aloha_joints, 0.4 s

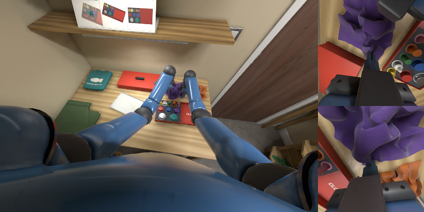R joints -9 41 53 0 -93 -74, 660 -124 19, 1 0 -100, 99 -12 1, 3. L joints -21 38 68 -5 -98 -57, 650 22 79, 17 3 -99, -96 -23 -17, 2. Torso joints 647. Base. Camera 97 9 756, 50 7 -86, 14 -99 0
[-0.362, 0.668, 1.180, -0.093, -1.702, -0.991, 0.03, -0.158, 0.713, 0.919, -0.003, -1.621, -1.289, 0.03, 0.647, 0.000, 0.000, 0.000]

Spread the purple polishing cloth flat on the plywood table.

[-0.364, 0.641, 1.255, -0.109, -1.721, -1.044, 0.01, -0.159, 0.633, 1.190, -0.026, -1.734, -1.327, 0.00, 0.647, 0.000, 0.000, 0.000]
